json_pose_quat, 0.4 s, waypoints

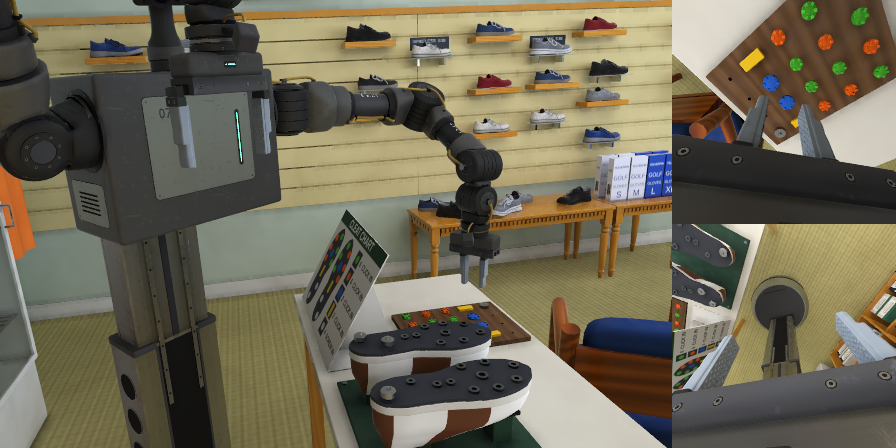R 366 -125 1356, 0 0 -100, 0 -100 0, 110. L 381 562 940, 0 0 -100, -100 -4 0, 34. Base. Camera 908 -529 1442, -64 72 -28, 76 65 -5
{"right": {"position": [0.366, -0.125, 1.356], "rotation": [0.000, -1.000, 0.000, 0.000], "gripper": 0.110}, "left": {"position": [0.381, 0.562, 0.940], "rotation": [0.003, 0.721, -0.693, 0.000], "gripper": 0.034}, "base": [0.000, 0.000, 0.000]}

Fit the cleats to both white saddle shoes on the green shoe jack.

{"right": {"position": [0.366, -0.125, 1.355]}, "left": {"position": [0.361, 0.655, 0.904], "rotation": [-0.001, 0.908, -0.418, -0.001]}}
